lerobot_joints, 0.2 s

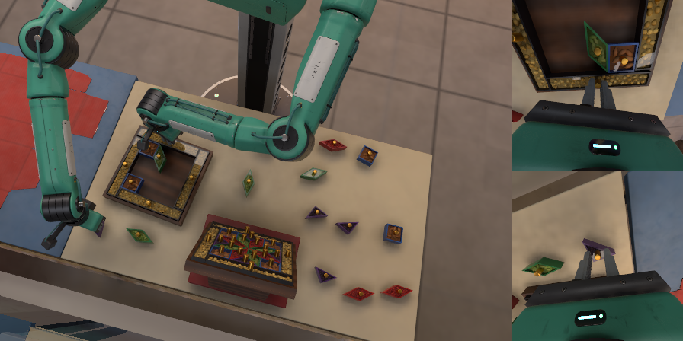R joints 71 17 -101 43 -90 66 -153, 749 -214 42, 0 0 -100, -1 -100 0, 24. L joints 64 1 -103 88 64 -77 79, 432 -127 55, 0 -1 -100, -24 -97 1, 11. Torso joints 789. Base. Camera 806 247 1139, -33 -7 -94, -35 93 5
{"right_j1.pos": 71.4, "right_j2.pos": 17.4, "right_j3.pos": -100.8, "right_j4.pos": 42.7, "right_j5.pos": -90.4, "right_j6.pos": 65.6, "right_j7.pos": -152.5, "right_grip.pos": 22, "left_j1.pos": 64.4, "left_j2.pos": 0.6, "left_j3.pos": -102.5, "left_j4.pos": 87.7, "left_j5.pos": 64.1, "left_j6.pos": -76.9, "left_j7.pos": 79.2, "left_grip.pos": 10, "t1.pos": 788.5, "forward.pos": 0.0, "left.pos": 0.0, "turn_left.pos": 0.0}

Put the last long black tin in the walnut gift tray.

{"right_j1.pos": 71.4, "right_j2.pos": 17.5, "right_j3.pos": -100.9, "right_j4.pos": 42.9, "right_j5.pos": -90.5, "right_j6.pos": 65.6, "right_j7.pos": -152.5, "right_grip.pos": 22, "left_j1.pos": 64.1, "left_j2.pos": 0.6, "left_j3.pos": -102.7, "left_j4.pos": 87.3, "left_j5.pos": 63.9, "left_j6.pos": -76.7, "left_j7.pos": 79.0, "left_grip.pos": 0, "t1.pos": 788.6, "forward.pos": 0.0, "left.pos": 0.0, "turn_left.pos": 0.0}
